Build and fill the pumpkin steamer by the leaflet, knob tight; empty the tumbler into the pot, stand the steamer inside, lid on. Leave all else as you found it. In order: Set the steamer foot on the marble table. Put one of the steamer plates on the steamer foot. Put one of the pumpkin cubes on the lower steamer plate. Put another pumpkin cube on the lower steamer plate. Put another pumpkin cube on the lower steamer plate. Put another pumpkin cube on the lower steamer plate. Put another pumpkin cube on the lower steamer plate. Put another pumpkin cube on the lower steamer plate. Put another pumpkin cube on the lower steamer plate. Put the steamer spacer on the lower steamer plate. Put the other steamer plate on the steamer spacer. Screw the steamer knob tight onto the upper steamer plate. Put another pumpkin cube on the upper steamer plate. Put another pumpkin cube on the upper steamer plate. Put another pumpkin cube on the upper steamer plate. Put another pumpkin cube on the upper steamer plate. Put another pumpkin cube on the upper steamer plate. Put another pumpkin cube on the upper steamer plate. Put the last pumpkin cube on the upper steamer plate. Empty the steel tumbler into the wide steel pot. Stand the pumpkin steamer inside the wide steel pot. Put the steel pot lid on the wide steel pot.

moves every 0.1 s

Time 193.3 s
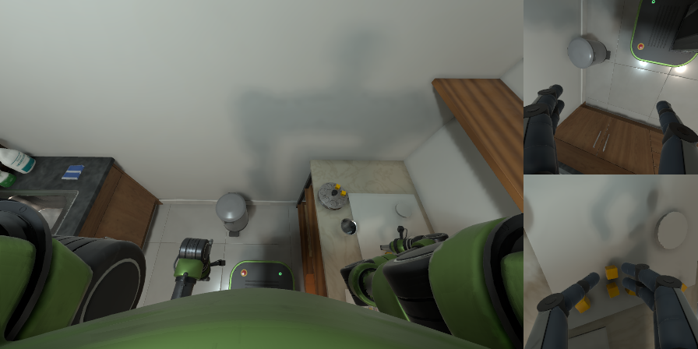C561 R649730278523597505597478490030t500476646i512523647m488523647e573654248 L441717268492596528504528404126t500575645i512426647m488426647e438636187

R508511488
R502509495
R500505498
hold
hold
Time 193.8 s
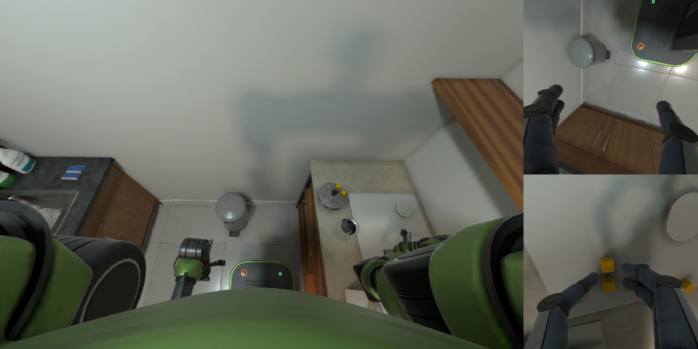C561 R651733275516599499598484492030t500476646i512523647m488523647e580652250 L441717268492596528504528404126t500575645i512426647m488426647e438636187

hold
hold
hold
R499504501500499500500
R499510501
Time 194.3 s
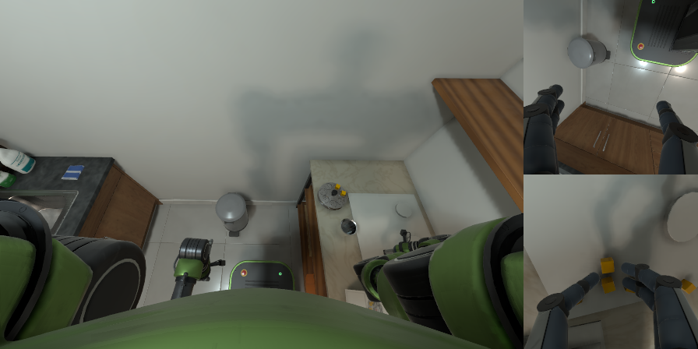C561 R651734275516599499598484492030t500476646i512523647m488523647e580652250 L441717268492596528504528404126t500575645i512426647m488426647e438636187

R500517502499498501500
R500521502
R500520501
R499516500
R499509500
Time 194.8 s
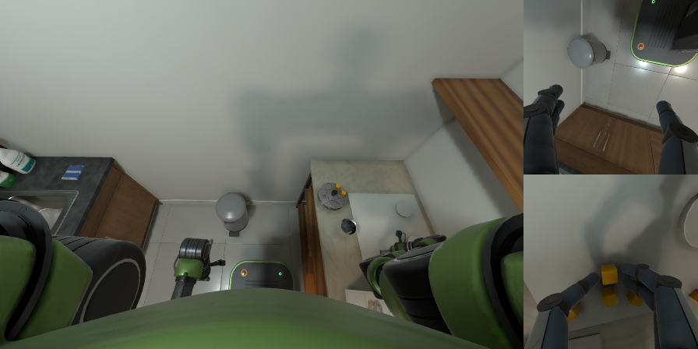C561 R651741275515599498599485494030t500476646i512523647m488523647e584650252 L441717268492596528504528404126t500575645i512426647m488426647e438636187

hold
hold
hold
Rt500504500i500495500m500496500
R500498500t500505500i500494500m500495500
Rt500505500i500494500m500495500
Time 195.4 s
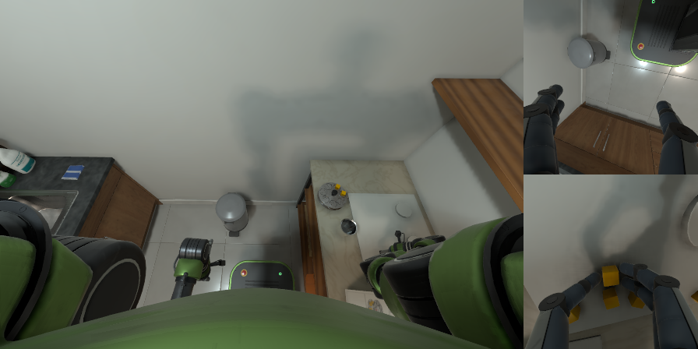C561 R651742275515599499599485494024t500478646i512520647m488521647e585650252 L441717268492596528504528404126t500575645i512426647m488426647e438636187

R500496500t500505500i500494500m500495500
R499491500t500505500i500494500m500495500
R498483501t500500499i500499499m500498500
R493475509500499500500t500505498i500496498m500497499
R488469519t500509497i500493497m500494498
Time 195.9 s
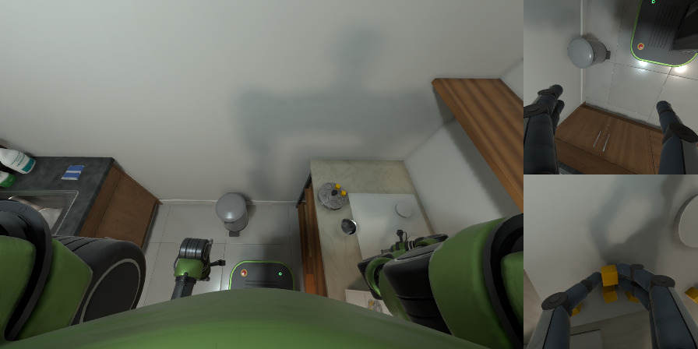C561 R651738276515599499599485494019t500480646i512516647m488517647e582651251 L441717268492596528504528404126t500575645i512426647m488426647e438636187

R479471535500498500500t500513496i500490497m500492497
R470476548500498500500
R464482556m500492497
R460485558500498501500i500490496
R457486558500497501500
